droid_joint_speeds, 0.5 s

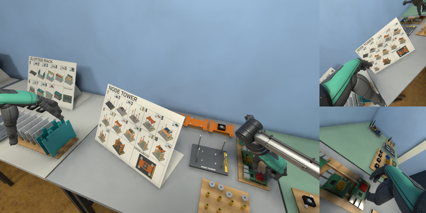R joints 46 45 -59 87 33 -114 136, 454 -354 73, -1 -4 -100, -26 -96 4, 36, tips 15 21 124, 24 72 125, 6 73 125, -10 40 66, -21 39 60. L joints 56 108 -51 122 109 -51 -14, 383 371 315, 0 0 -100, -88 47 0, 96, tips 15 12 123, 21 -106 124, 4 -106 125, -13 -107 122, -28 -104 102. Torso joints 339. Base. Head 5 34. Camera 106 8 611, 80 7 -59, 9 -100 0

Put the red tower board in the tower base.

[-0.03, -0.03, -0.01, -0.08, -0.03, 0.05, 0.02, 0.62, 0.000, 0.000, 0.000, 0.000, 0.000, 0.000, 0.000, 0.000, 0.000, 0.000, 0.000, 0.000, 0.000, 0.000, 0.000, 0.00, 0.00, 0.00, 0.00, 0.00, 0.00, 0.00, 0.00, 0.000, 0.000, 0.000, 0.000, 0.000, 0.000, 0.000, 0.000, 0.000, 0.000, 0.000, 0.000, 0.000, 0.000, 0.000, 0.000, 0.000, 0.000, 0.000, 0.00, 0.00]
